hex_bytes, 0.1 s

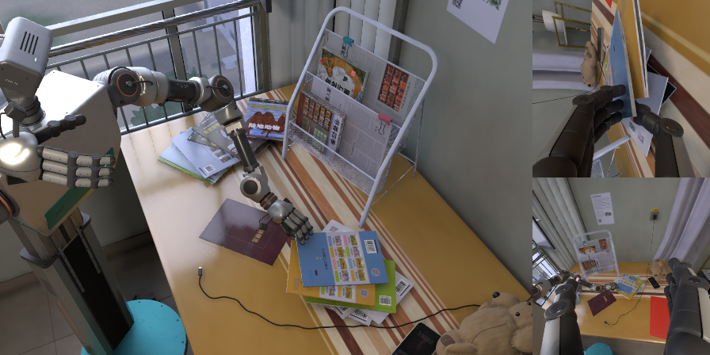R -327 587 648, 81 33 49, 51 3 -86, 126, tips 0 -75 145, 23 74 147, 0 74 147, -23 74 147. L 64 1346 1013, 69 46 -56, -36 89 29, 1, tips 0 16 143, 23 -2 146, 0 -3 145, -23 -4 145. Base. Camera 1444, -3 72 69, 100 4 0

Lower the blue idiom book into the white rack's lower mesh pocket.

8008008008008008000008008008008008008008008008008008008008057067CE800800800FFF8007E27E480080B7E780080D7F380081A7E7800800800
